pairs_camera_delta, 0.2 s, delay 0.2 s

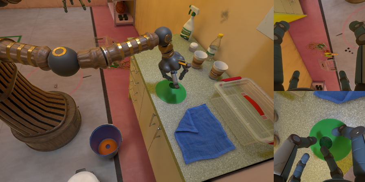R 227 -73 831, 40 60 69, -91 21 35, 20, tips 0 -23 179, 58 0 179, 0 17 179, -58 0 179. L -488 -711 1193, 12 63 77, -72 59 -37, 195, tips 0 110 179, 110 0 179, 0 -110 179, -110 0 179. Camera 1607, 7 -63 -78

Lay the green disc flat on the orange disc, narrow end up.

R: position x=+2 y=+5 z=+3 rotation rx=-0.3 ry=-0.1 rz=+0.3 grip=+1 thumb thumb_x=+0 thumb_y=+0 thumb_z=+1 index index_x=+0 index_y=+0 index_z=+0 middle middle_x=+0 middle_y=+0 middle_z=+0 ring ring_x=+0 ring_y=+0 ring_z=+0 | L: position x=-1 y=+0 z=-1 rotation rx=-0.1 ry=+0.1 rz=-0.1
